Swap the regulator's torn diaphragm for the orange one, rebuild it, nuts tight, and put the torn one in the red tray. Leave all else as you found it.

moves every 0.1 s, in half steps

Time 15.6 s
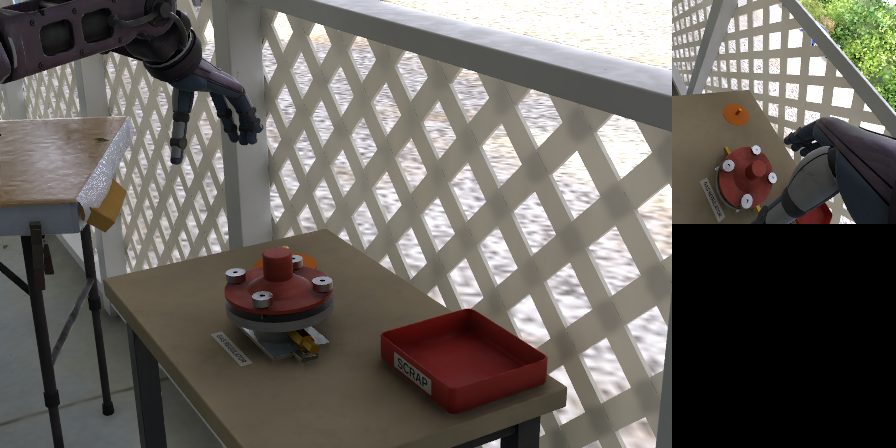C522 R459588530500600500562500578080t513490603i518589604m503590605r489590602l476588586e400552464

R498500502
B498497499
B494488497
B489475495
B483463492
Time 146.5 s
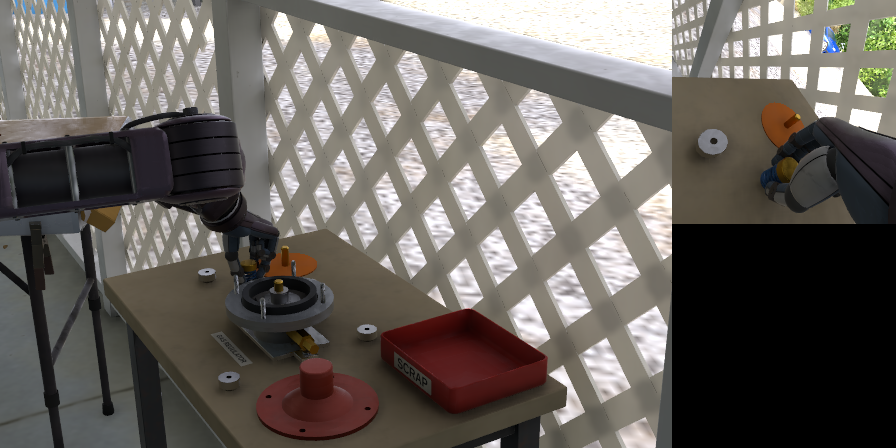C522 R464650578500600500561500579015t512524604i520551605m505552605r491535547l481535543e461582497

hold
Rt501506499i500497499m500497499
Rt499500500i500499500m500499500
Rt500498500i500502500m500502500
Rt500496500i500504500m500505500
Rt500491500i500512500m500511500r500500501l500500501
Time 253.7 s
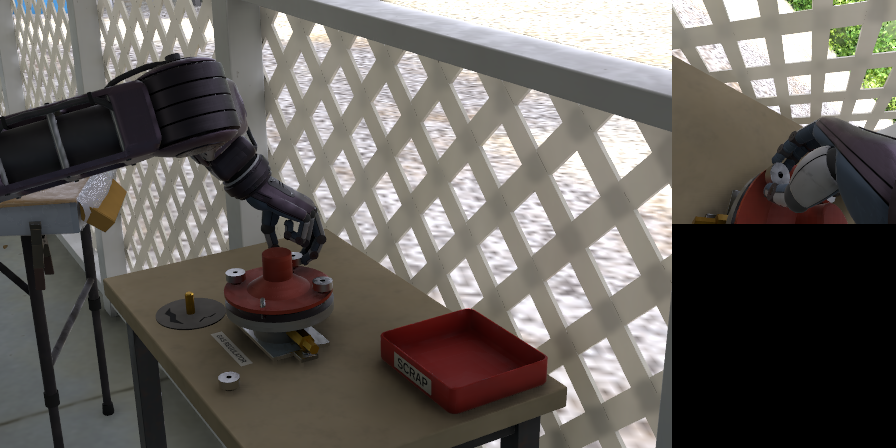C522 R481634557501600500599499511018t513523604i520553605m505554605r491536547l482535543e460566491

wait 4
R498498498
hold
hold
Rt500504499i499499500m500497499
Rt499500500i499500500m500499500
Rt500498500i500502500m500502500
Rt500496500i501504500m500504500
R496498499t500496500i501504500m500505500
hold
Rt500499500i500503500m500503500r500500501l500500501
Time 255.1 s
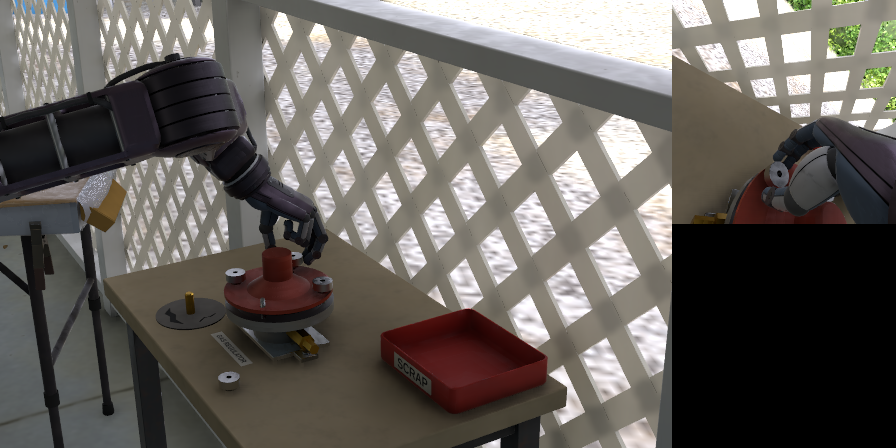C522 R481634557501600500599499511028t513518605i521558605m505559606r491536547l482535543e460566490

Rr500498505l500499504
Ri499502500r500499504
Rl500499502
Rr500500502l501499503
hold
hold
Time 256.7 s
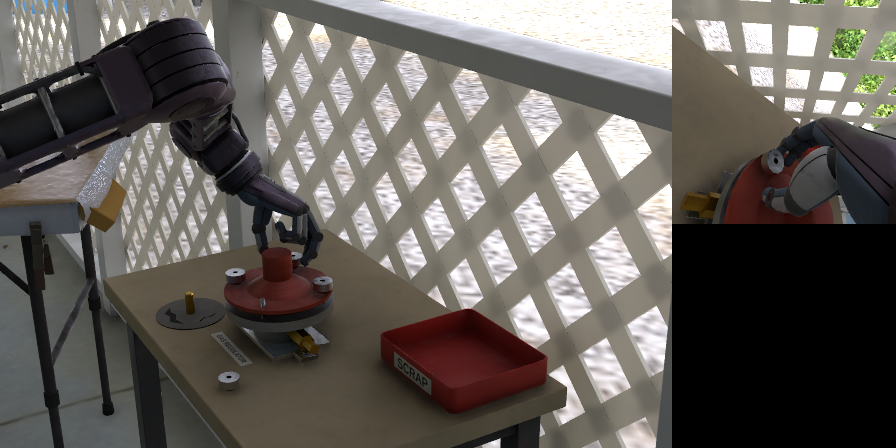C522 R480634552502598483599500511032t513518605i520563606m505562605r492534555l482533550e457558497

R535498536t500501500i499496500m500498500
R506500578i500499500
R465500565m500501501
R446498526t509506500m500501500
R459500463e505480471
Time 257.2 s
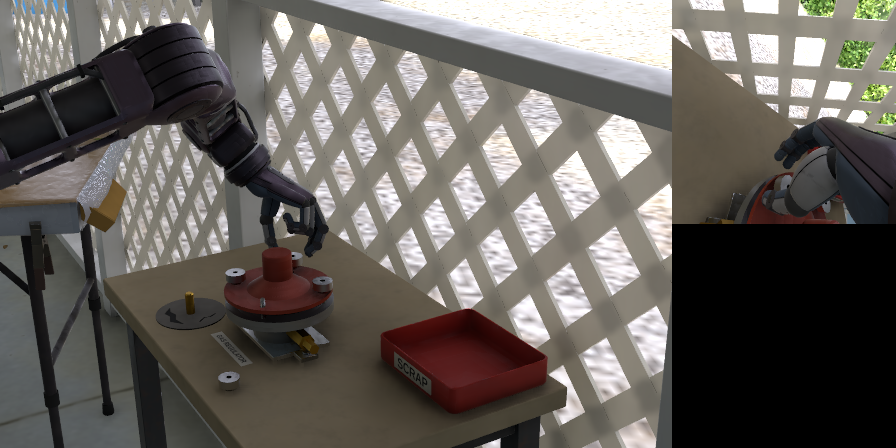C522 R480634562502598482599500511030t512517605i520560605m505560605r492534555l482533550e455561505

R490498423t501501500e515480436
R528500432
R546500471m499493499
R536498538m500498500
R506500578
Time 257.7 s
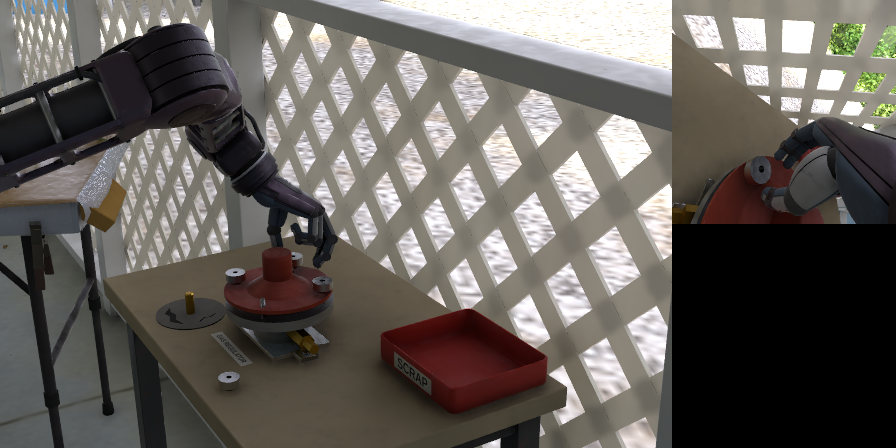C522 R485634553502599483599500511029t513518605i520561605m505560605r492534555l482533550e457560498

R465500565m500501500
R446498526t509507500
R458500461e505480471
R490498423t501502500e515480436
R528498432e515492440
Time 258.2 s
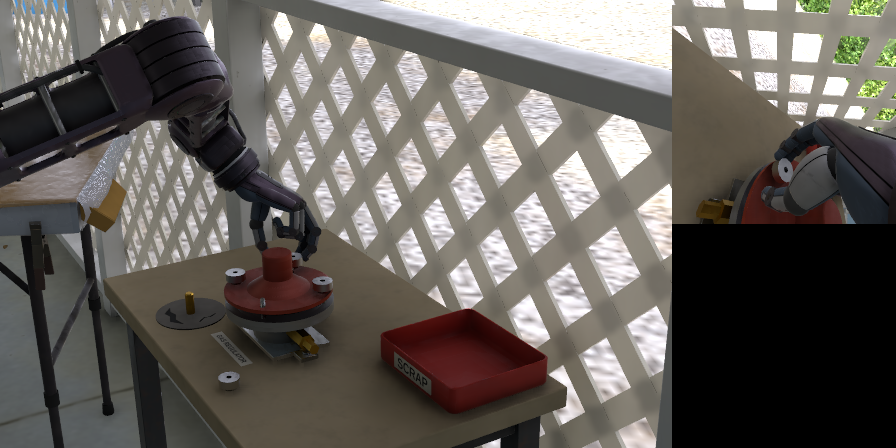C522 R479634556503599483599499512034t513519604i521564606m506566606r492534555l482533550e456558500

R548500471t499500500m499493499e510508476
R537498536m500498500
R506500578
R466502567
R446498526t510506500
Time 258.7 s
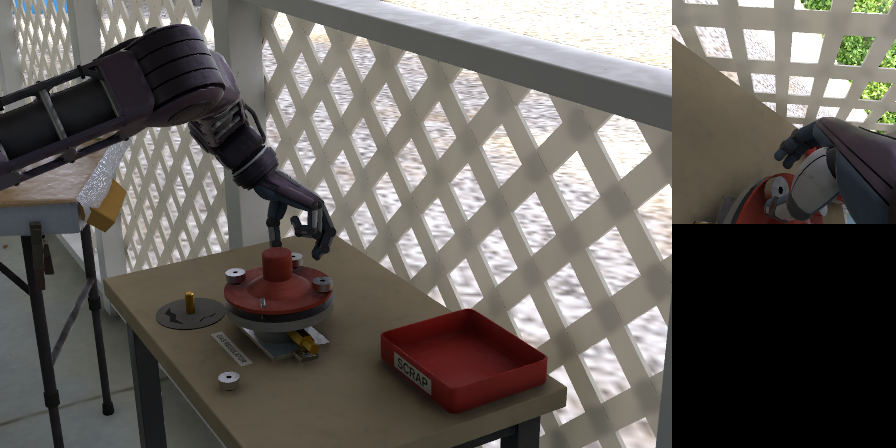C522 R483634561502598483599500511033t509514605i520560605m505560605r492534555l482533550e455561505

R458500461
R490498423t501501500e514480434
R528498432
R546500471m499493498
R536498538m500499499
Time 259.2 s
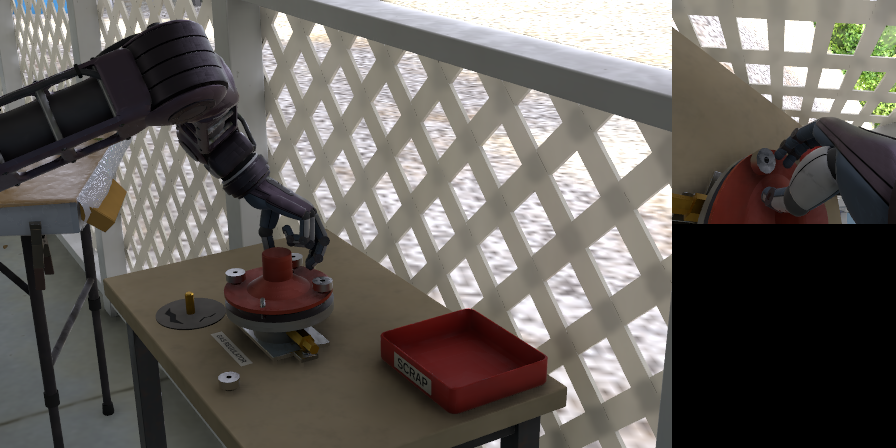C522 R483634552502599483599500511030t513518604i520561605m505560605r492534555l482533550e457559496

R506500576
R467500565
R446498526t509507500e488490525
R460500461e505480471
R490498423t501502500e516482434
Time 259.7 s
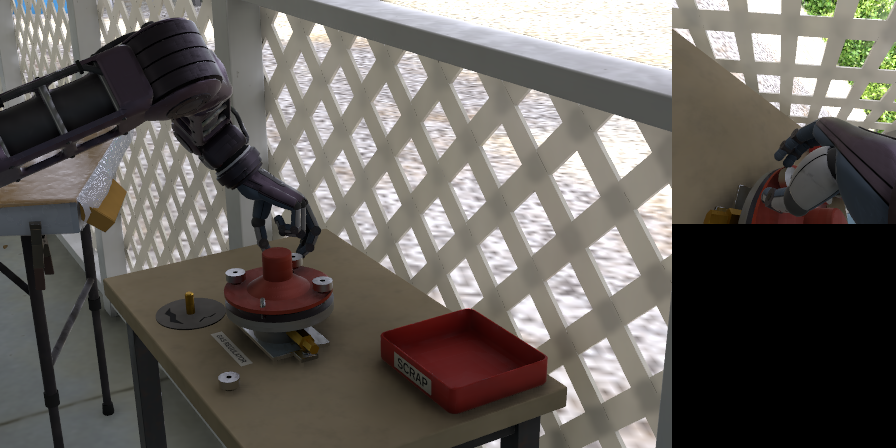C522 R478634560503598483599499512031t513518604i520560605m506564605r492534555l482533550e455559504

R528500432t499500500e517496440
R546500471m499493499
R536498538m499498500
R506500578
R467500565m500501500
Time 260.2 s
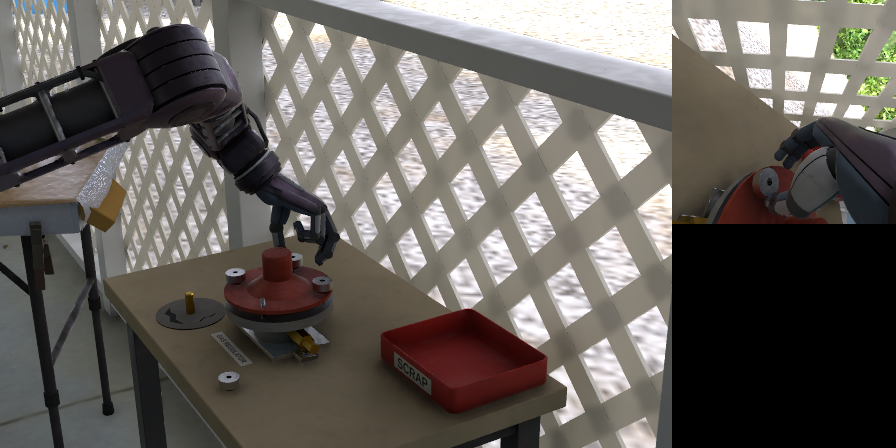C522 R485635557502598482599500511035t505512604i520560605m505560605r492534555l482533550e456561502

R446498526t509507500
R458500461e505480471
R485498421t501501500e515478436
R501500429
R497502460m499492499
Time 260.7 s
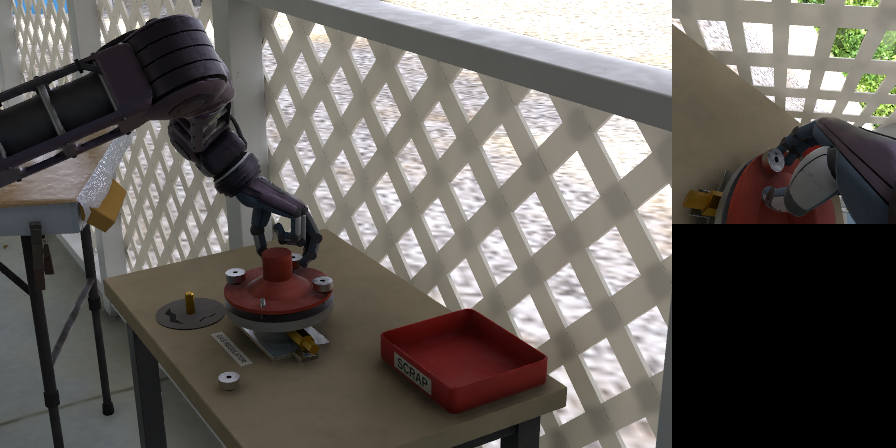C522 R479635552503598483599499511033t513518604i521566606m506562605r492534555l482533550e456558497

Ri498493499m500498500
R496500501r500499501
Ri500497500
R513498502
R540498505
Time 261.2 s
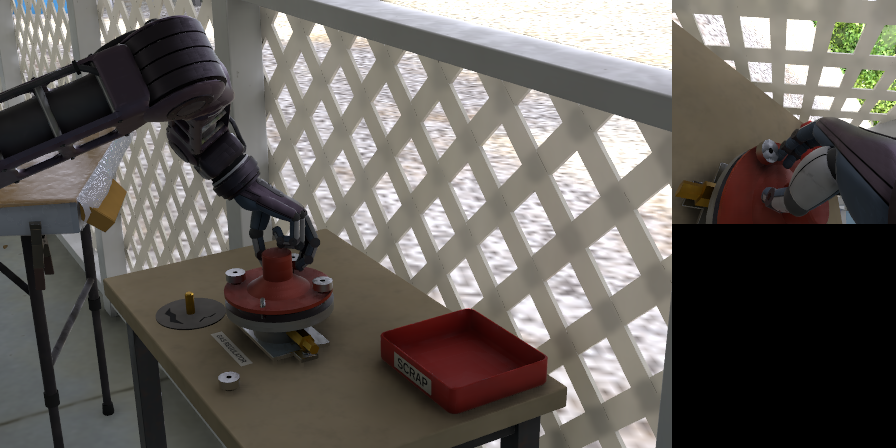C522 R479634551502598482599500511029t513518604i520560605m506560605r492533555l482533550e456558496

R546500528
R526500562i500501500
R485500574
R450498550t505505500
R450498495t507509500i500501500e495482497
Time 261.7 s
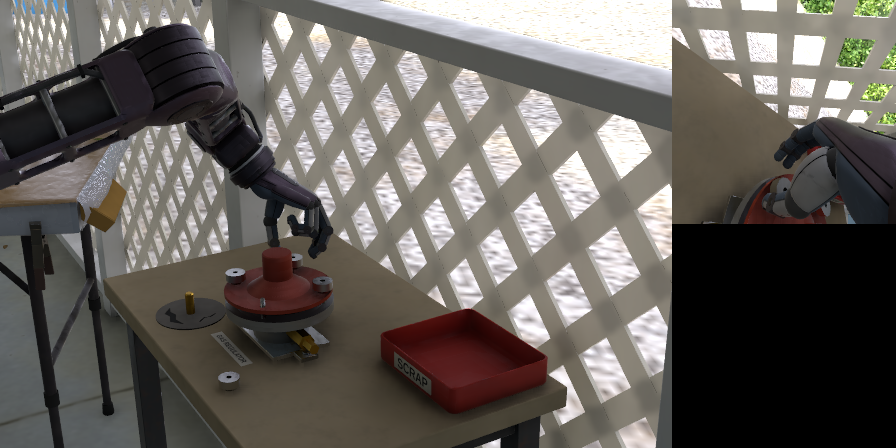C522 R481635562502598482599500511031t511516605i520560605m506560605r492533556l482533550e455561505

R472498436t502503500e509476450
R510496423
R541500448m498493499
R544500506i499494499
R524500563t499500500
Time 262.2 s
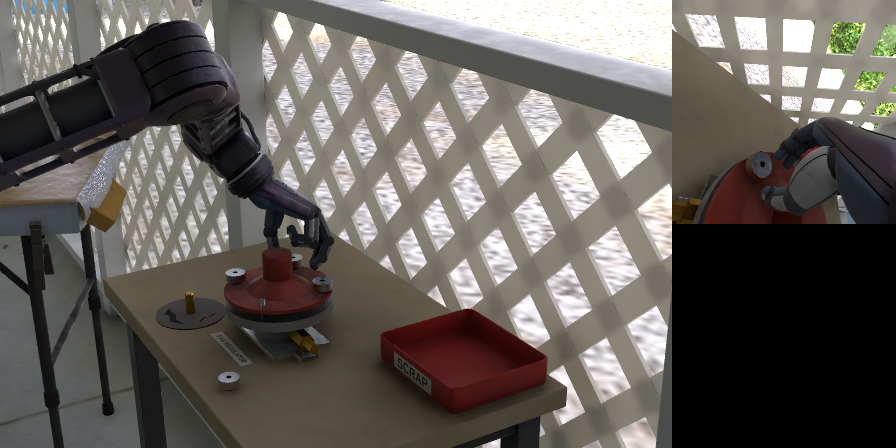C522 R484634552502599483599500511029t513518605i520561605m505560605r492533556l482533550e457559497

R486502576
R450498550m500501500e482494544
R450498495t508508500
R472498436t502503500
R510498423t500501500
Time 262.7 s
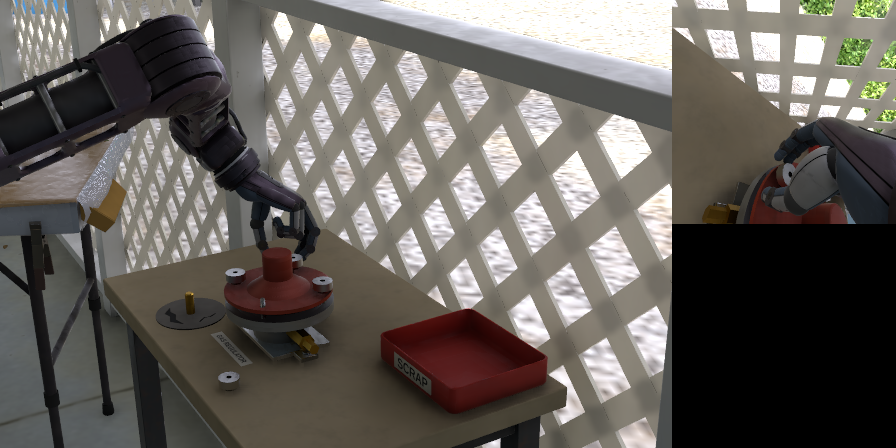C522 R478635558503598483599499512032t513519605i520560605m506567606r492533556l482533550e455558502

R541500448m499492499
R544500506i498494500m500496499
R524500563m500499500
R488502576e480508569
R452498550t505503500
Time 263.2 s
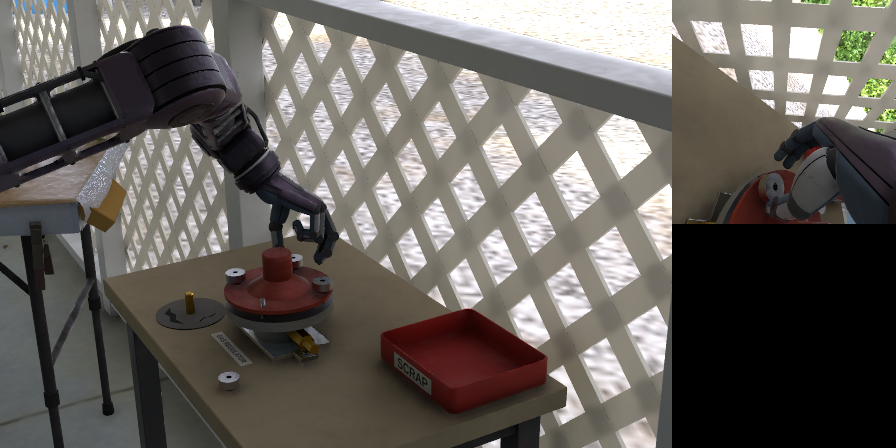C522 R484635559502598482599500511036t506512605i520560606m505560605r492533556l482533550e455561504

R450498495t508508500i500501500
R472498438t503503500
R510498423t501501500
R541500448
R543500504t499499500i499494499m500497499e501508506
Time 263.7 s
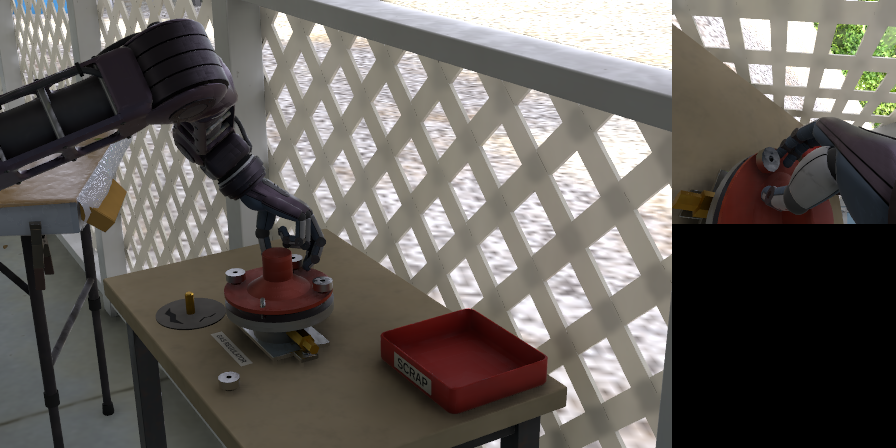C522 R481635552502599483599500512031t515518605i520562606m505561606r492533556l482533550e457559496

R524500563
R486502576i500499500
R450498550t505503500
R452498493t507508499
R474498438t502503499
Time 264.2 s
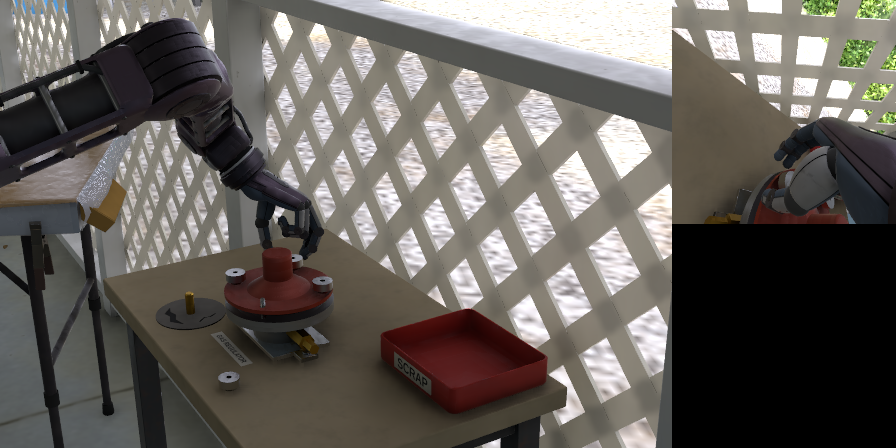C522 R479635561502598482599500511030t513518605i520560605m506560605r492533556l482533550e454559505

R510498423t500501500e516486434
R541500448m498493499
R542498507
R526500562t498501500
R488502576
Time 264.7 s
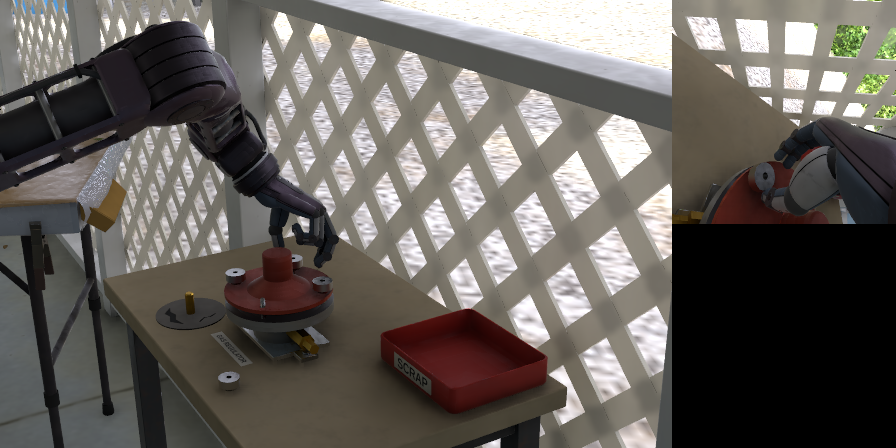C522 R485635555502598482599500511032t508515605i520560606m505560605r492533556l482533550e456560501

R452500550t505503500m500501500
R450500495t508509500e496484499
R472498438t502503500e511476449
R510496423t500501500e517484436
R541500448m499493499
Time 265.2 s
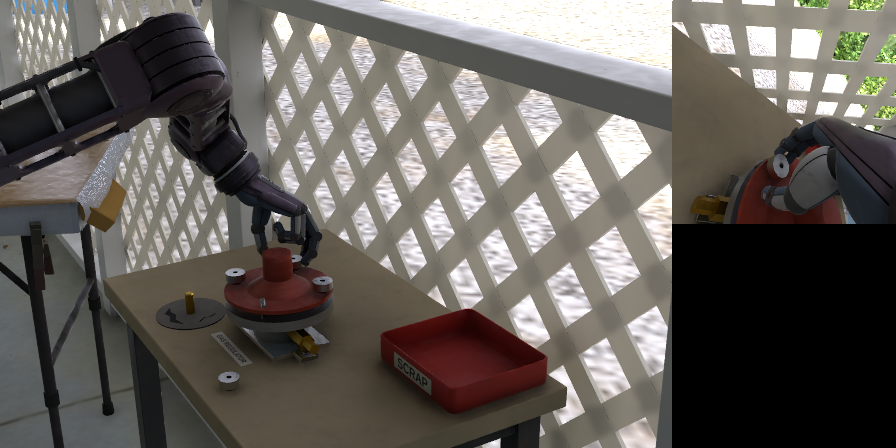C522 R479635554503598483599499512033t513519605i521566606m505563606r492533556l482533550e456557499

R543500504
R523502561
R488502576
R452498550
R452498495t508508500e495484497
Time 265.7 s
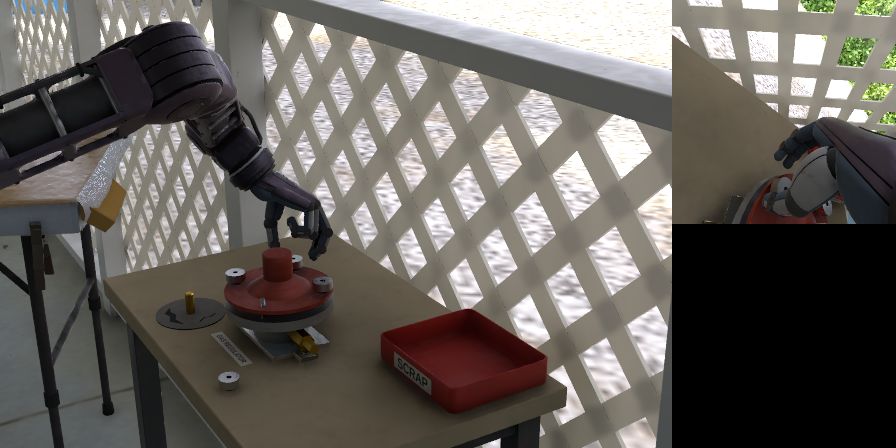C522 R481635562502598482599500511031t511516605i520560606m505560605r492533556l482533550e454560506

R474498436t502502500e511478449
R496498421
R499500441
Ri497492499m499496499
Ri499493499
